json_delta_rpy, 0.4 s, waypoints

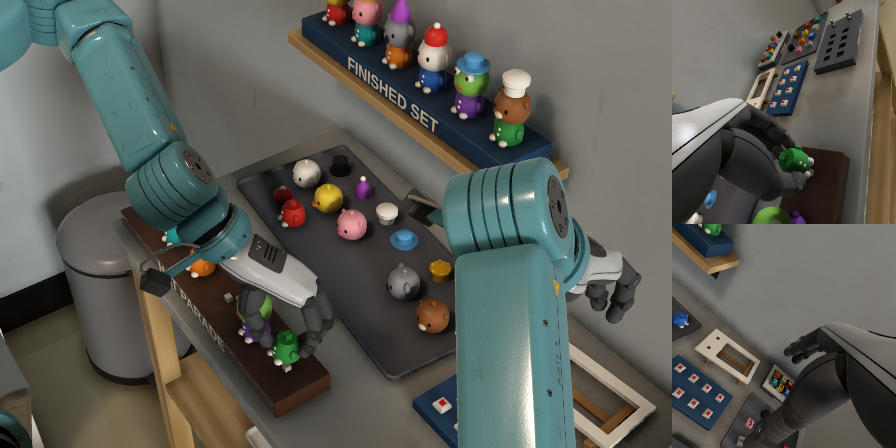R 570 -274 250, 0 0 -100, 100 0 0, 96, tips 15 -12 123, 21 106 124, 4 106 125. L 452 -16 77, 1 -2 -100, -73 68 -2, 25, tips 15 -27 124, 24 -68 125, 6 -66 125. Base. Camera 120 -591 832, 43 61 -66, 82 -57 0

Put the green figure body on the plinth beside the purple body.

{"right": {"position": {"x": 0.1, "y": 0.4, "z": -0.1}}, "left": {"position": {"x": -0.3, "y": 2.8, "z": -24.9}, "rotation": {"roll": -2.2, "pitch": -1.6, "yaw": 2.0}, "grip": 0.11, "thumb": {"thumb_x": 1.2, "thumb_y": -12.4, "thumb_z": -3.0}, "index": {"index_x": -1.1, "index_y": 6.9, "index_z": -1.7}, "middle": {"middle_x": -0.1, "middle_y": 4.7, "middle_z": -1.6}}}
